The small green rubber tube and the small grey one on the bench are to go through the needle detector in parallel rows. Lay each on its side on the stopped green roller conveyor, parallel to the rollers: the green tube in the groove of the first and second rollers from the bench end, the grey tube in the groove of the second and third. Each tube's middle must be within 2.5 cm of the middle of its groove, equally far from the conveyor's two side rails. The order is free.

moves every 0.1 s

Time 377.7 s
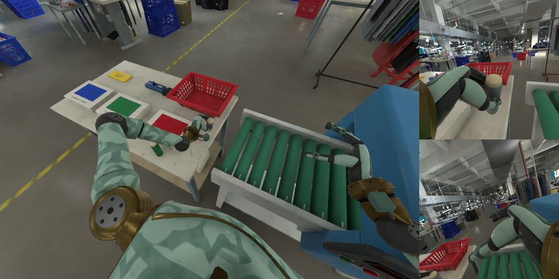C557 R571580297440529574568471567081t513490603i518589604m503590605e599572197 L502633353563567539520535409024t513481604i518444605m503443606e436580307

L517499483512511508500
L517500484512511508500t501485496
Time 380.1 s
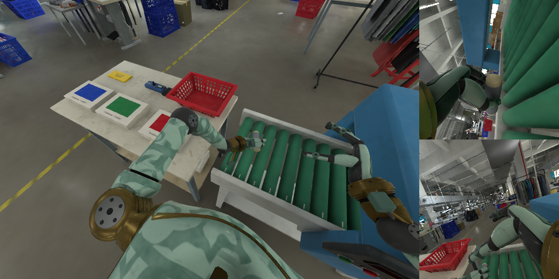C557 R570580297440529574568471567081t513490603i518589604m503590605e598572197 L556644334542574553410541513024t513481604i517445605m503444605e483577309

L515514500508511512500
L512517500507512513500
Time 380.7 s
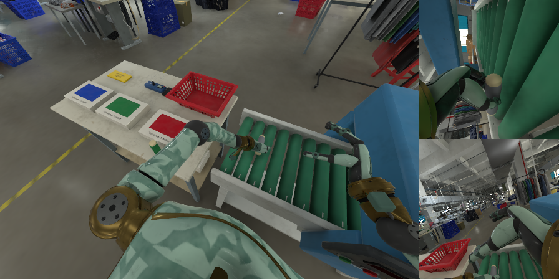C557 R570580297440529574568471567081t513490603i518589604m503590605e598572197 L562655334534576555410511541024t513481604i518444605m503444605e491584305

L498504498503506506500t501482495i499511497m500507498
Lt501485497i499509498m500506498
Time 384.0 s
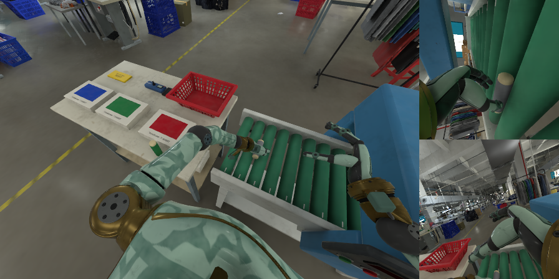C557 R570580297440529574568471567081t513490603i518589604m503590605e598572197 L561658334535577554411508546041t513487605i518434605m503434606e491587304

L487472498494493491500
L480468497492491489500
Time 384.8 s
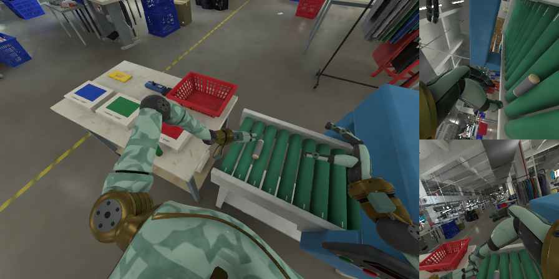C557 R570580297439529574568471567081t513490603i518589604m503590605e598572197 L540634334544577546411545510040t513487605i518434605m503434606e464569313

L462484499489490489500
L461486499489489490500
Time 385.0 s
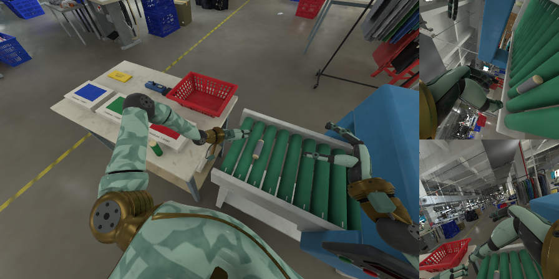C557 R570580297439529574568471567081t513490603i518589604m503590605e599572197 L532630334547577543415553499040t513487605i518434605m503434606e455568312

L461487499489489491500
L461488499489489491500
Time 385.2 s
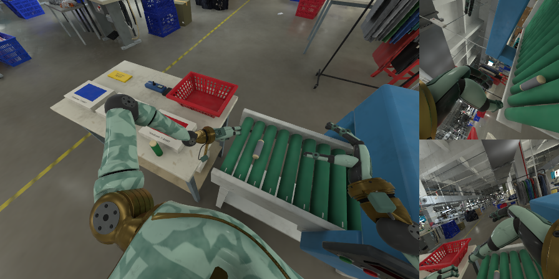C557 R571580297439529574568471567081t513490603i518589604m503590605e599572197 L524627333549577540420558487040t513487605i518434605m503434606e445568310

L461489499488489491500e454509482
L460491499488490491500e454511477
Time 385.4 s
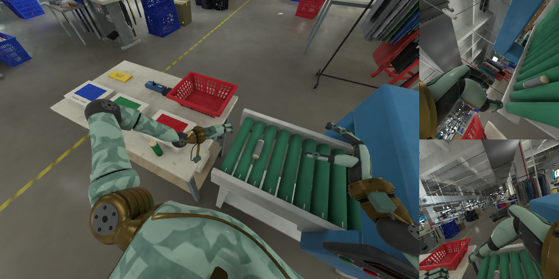C557 R571580297439529574568471567081t513490603i518589604m503590605e599572197 L516625333551577537425562475040t513487605i518434605m503434606e435569306

L459492498489490492500e456512471
L459492498489489492500
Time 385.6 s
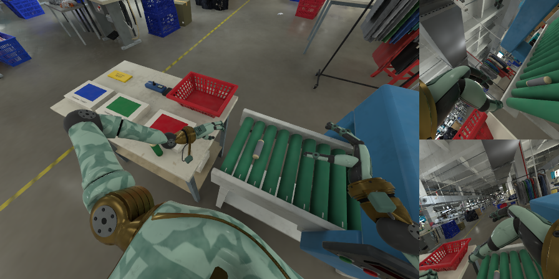C557 R571580297439529574568471567081t513490603i518589604m503590605e599572197 L507622333554577535432564464040t513487605i518434605m503434606e424572299

L461494499489489493500
L466496497489490494500
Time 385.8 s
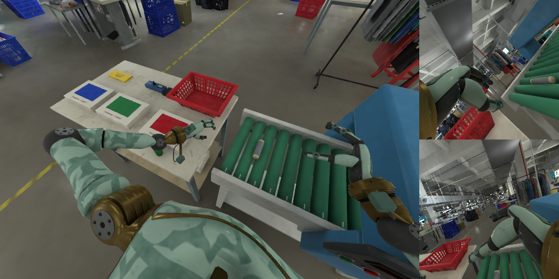C557 R571580297439529574568471567081t513490603i518589604m503590605e599572197 L501621333555577534437564456040t513487605i518434605m503434606e415578289

L468495495489492493500
L463494496489491493500
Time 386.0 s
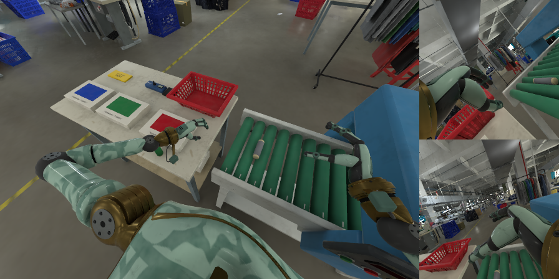C557 R571580297440529574568471567081t513490603i518589604m503590605e599572197 L492620332557576530446563444040t513487605i518434605m503434606e410586279

L460494497489490493500
L460495497489489493500
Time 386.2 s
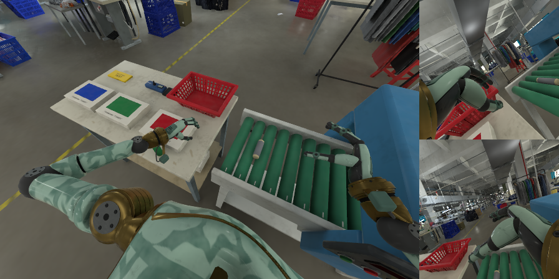C557 R571580297440529574568471567081t513490603i518589604m503590605e599572198 L483618332559576528454560435040t513487605i518434605m503434606e407586270

L460496497488489494500
L460498497488490494500
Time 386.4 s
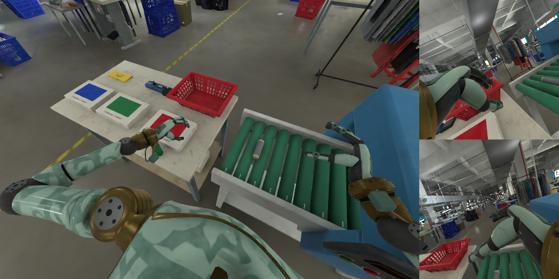C557 R571580297440529574568471567081t513490603i518589604m503590605e599572198 L474617331561575526462556426040t513487605i518434605m503434606e405584263

L460499497488490494500
L460500497488490494500
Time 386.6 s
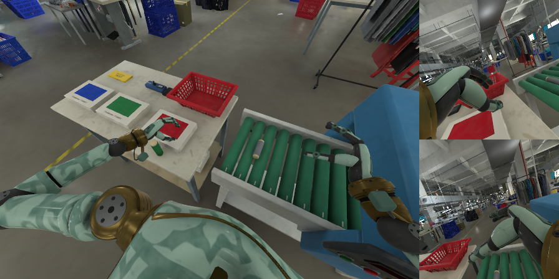C557 R571580297440529574568471567081t513490603i518589604m503590605e600572198 L465617331562574524471551419040t513487605i518434605m503434606e405581257

L461501497487490494500
L461501496487490494500
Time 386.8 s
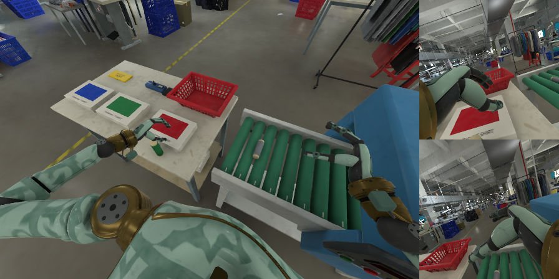C557 R571580297440529574568471567081t513490603i518589604m503590605e600572198 L457617330564574521479544412040t513487605i518434605m503434606e405579254

L461502495488490495500
L461503495488490495500
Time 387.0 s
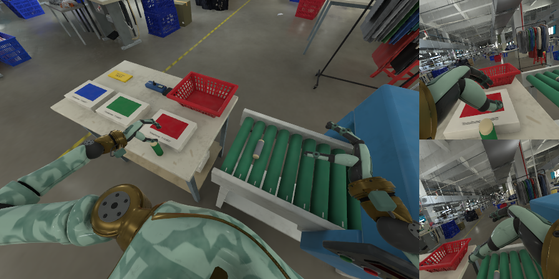C557 R571580297440529574568471567081t513490603i518589604m503590605e600572198 L448617329566573519488536407040t513487605i518434605m503434606e405576251

L461505496488490495500
L462507496488491495500
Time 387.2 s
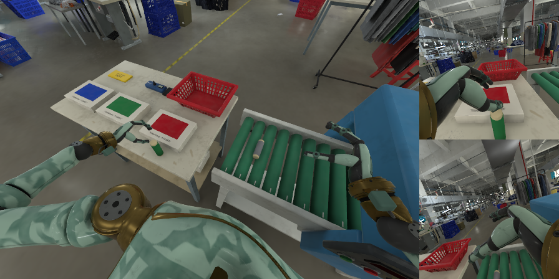C557 R571580297440529574568471567081t513490603i518589604m503590605e600572198 L439618329568572517496527404040t513487605i518434605m503434606e405574250

L464510495488491496500
L470513495487491496500
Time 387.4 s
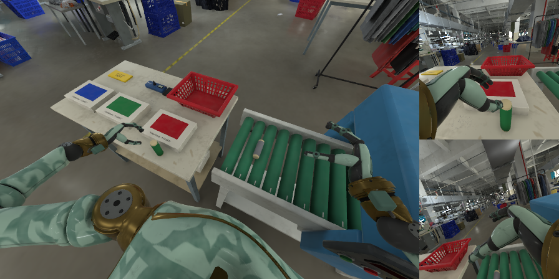C557 R571580297440529574568471567081t513490603i518589604m503590605e600572198 L433620328569571516502520402040t513487605i518434605m503434606e405572250

L479513497488491496500
L488513498490492497500
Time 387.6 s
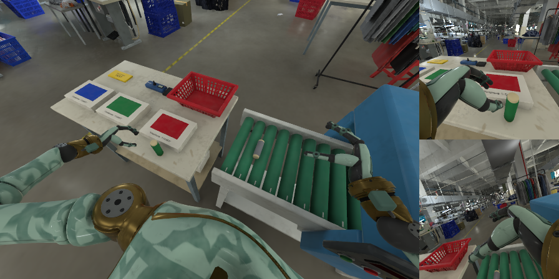C557 R571580297440529574568471567081t513490603i518589604m503590605e600572198 L427623327570570514509510401040t513487605i518434605m503434606e406571252

L495511498492494498500
L498506498
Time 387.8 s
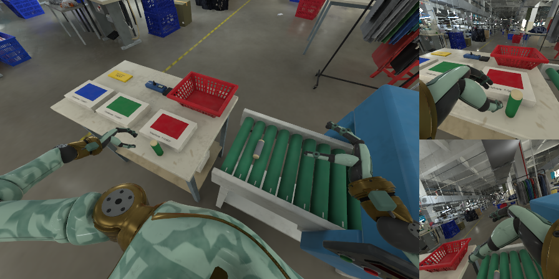C557 R571580297440530574568471567081t513490603i518589604m503590605e600572198 L425626327571569512516501401040t513487605i518434605m503434606e406571253

hold
hold
L501499499
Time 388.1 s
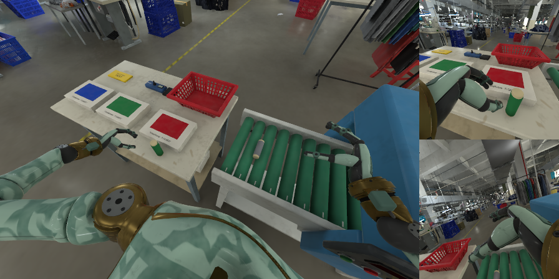C557 R571580297440529574568471567081t513490603i518589604m503590605e600572198 L424626327571569512516501401040t513487605i518434605m503434606e405571253

hold
L503502499t500505500i500494500m500495500
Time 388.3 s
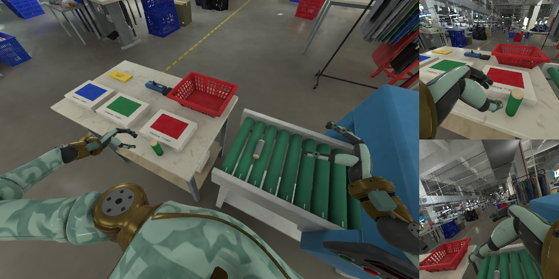C557 R571580297440529574568471567081t513490603i518589604m503590605e600572198 L424626327571569512516501401040t513487605i518434605m503434606e405571253

L512510500t500508500i500492500m500492500
L521519502499500500500
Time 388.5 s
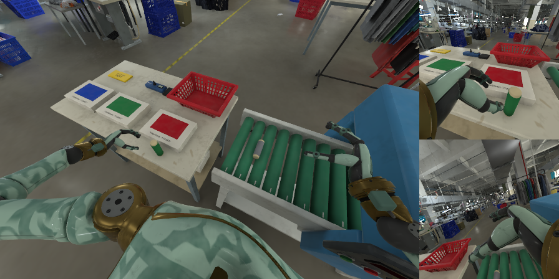C557 R571580297440529574568471567081t513490603i518589604m503590605e600572198 L428630328571569512516501401051t513492605i518429606m503429606e405572253

L527524503
L528525502
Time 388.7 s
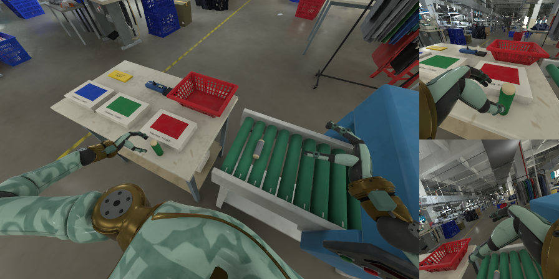C557 R571580297440530574568471567081t513490603i518589604m503590605e600572198 L434635328571569512516500401055t513495605i518427605m503427606e405575255

L524522502
L518516501
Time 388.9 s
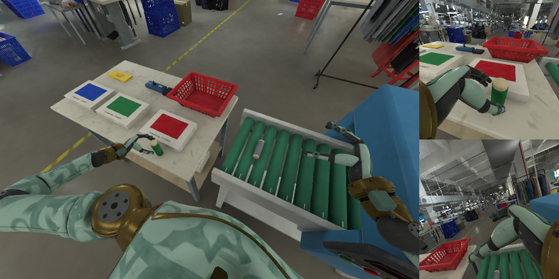C557 R571580297440530574568471567081t513490603i518589604m503590605e600572198 L439640329571569512516500401056t513495605i518427605m503426606e405579257

L512510500
L507506499
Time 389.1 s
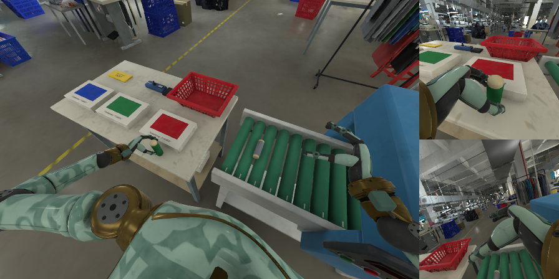C557 R571580297440530574568471567081t513490603i518589604m503590605e600572198 L441642329571569512516500401056t513495605i518427605m503426606e405581258

hold
hold
Li500501500m500502500
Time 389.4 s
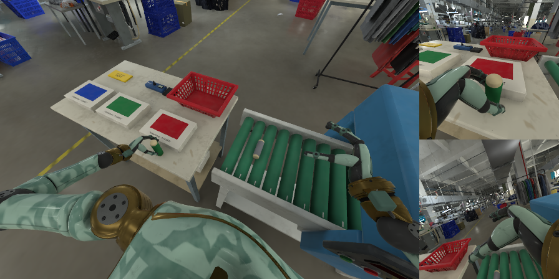C557 R571580297440529574568471567081t513490603i518589604m503590605e600572198 L441642329571569512516500401056t513495605i518427605m503426606e405581258

Lt500491500i500510500m500510500
Lt500489500i500512500m500512500
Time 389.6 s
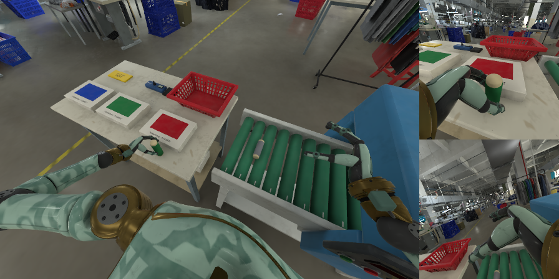C557 R571580297440529574568471567081t513490603i518589604m503590605e600572198 L441642329571569511516500401047t513492605i518432606m503431606e405581258

Li500511500m500512500
Lt500490500i500512500m500512500
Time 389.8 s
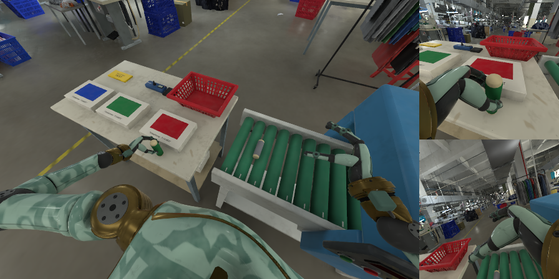C557 R571580297440529574568471567081t513490603i518589604m503590605e600572198 L441642329571569511516500401036t513486605i518437606m503437606e405581258

Lt500490500i500506500m500506500
Lt500494500i500506500m500505500
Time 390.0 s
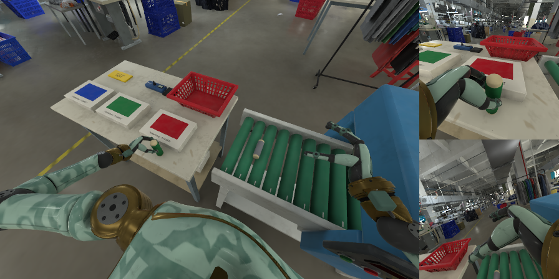C557 R571580297440530574568471567081t513490603i518589604m503590605e600572198 L441642329571569511516500401027t513482605i518442606m503442606e405581258

Lt500494498i499504498m500503498
Lt501484495i499511496m500507497
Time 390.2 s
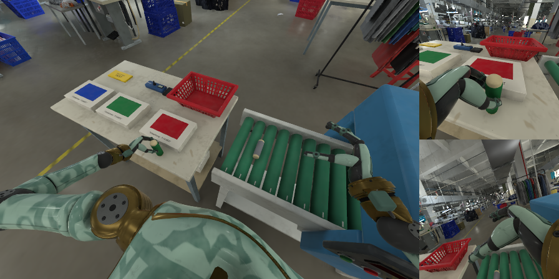C557 R571580297440529574568471567081t513490603i518589604m503590605e600572198 L441642329571569511516500401027t513482605i518443605m503443606e405581258

L501496499t502478492i499514495m500508496
L501491499t502482495i500510497m501506498
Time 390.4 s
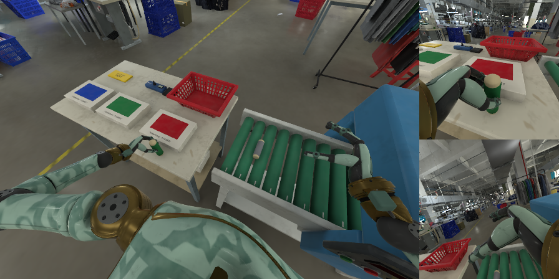C557 R571580297440530574568471567081t513490603i518589604m503590605e600572198 L441642329571569512516500401024t513481604i517444605m503443605e405581258

L504485499503502501500t502481495i500512497m501508498
L507480499507504502500t501482495
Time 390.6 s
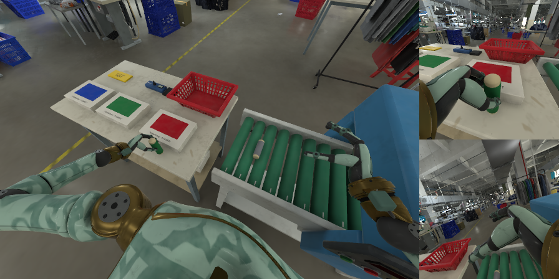C557 R571580297440530574568471567081t513490603i518589604m503590605e600572198 L442637329571570512514503401024t513481604i518444605m504443605e405579257

L513475499511506503500m500509497
L519472499514508504500m500508497
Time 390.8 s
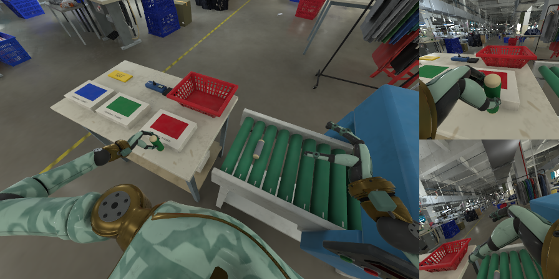C557 R571580297440529574568471567081t513490603i518589604m503590605e600572198 L446632329569571515509513401024t513481604i518445605m503443605e405578255

L524473499515510505500
L527476500515510506500
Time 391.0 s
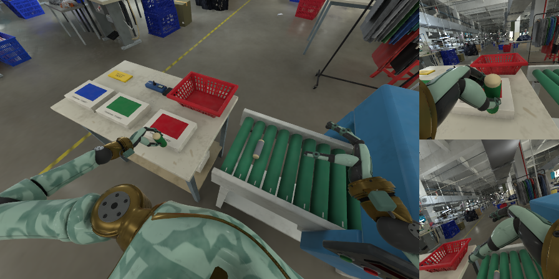C557 R571580297440529574568471567081t513490603i518589604m503590605e600572198 L451626330567572518500524403024t513481604i518445605m503444605e405578254

L529479501515510506500t501483496i499511497
L532482501514510505500
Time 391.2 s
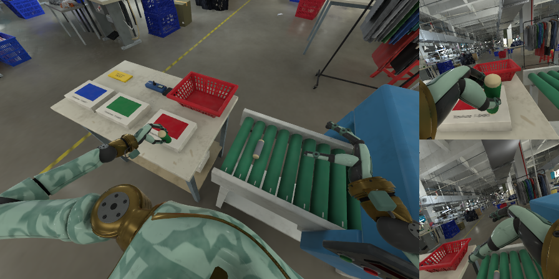C557 R571580297440529574568471567081t513490603i518589604m503590605e600572198 L458622330565573521492535407024t513481604i518445605m503444605e405578254

L533485502514510506500t501484496i499510497
L534487502514510506500t501485496i499509497m500507498
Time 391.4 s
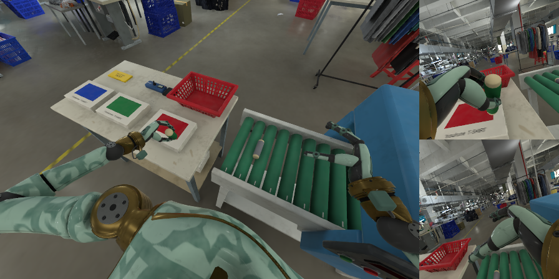C557 R571580297440530574568471567081t513490603i518589604m503590605e600572198 L465619331563574524483544412024t513481604i518445605m503444605e405580257

L535490502514510506500m500506498
L535493502513511507500
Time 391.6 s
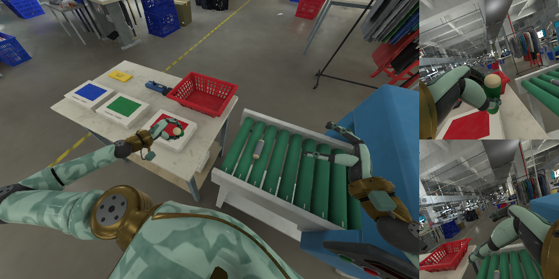C557 R571580297440529574568471567081t513490603i518589604m503590605e600572198 L473617332562574527474552418024t513481604i517445605m503444605e405581261

L535495502513511507500t501483496i500510497m501507498
L536497502513510507500t502480494i500512496m501508497
